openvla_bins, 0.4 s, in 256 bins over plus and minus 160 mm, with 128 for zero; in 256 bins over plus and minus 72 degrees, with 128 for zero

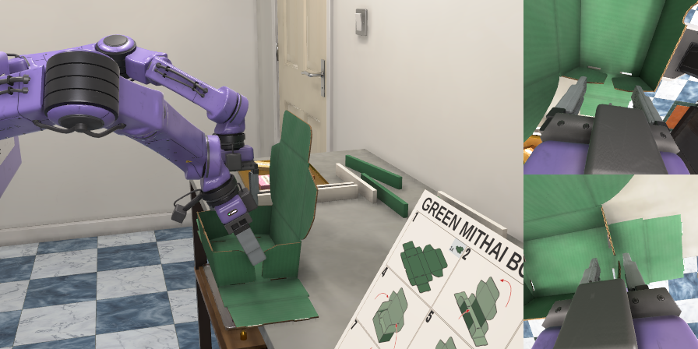R -15 144 1218, 43 84 34, 23 26 -94, 44. L -63 62 1436, 5 98 18, -98 9 -20, 84. Base. Camera 539, -3 -96 -27

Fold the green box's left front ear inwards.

139 149 136 128 128 128 11 128 128 128 128 128 128 229 128 128 128
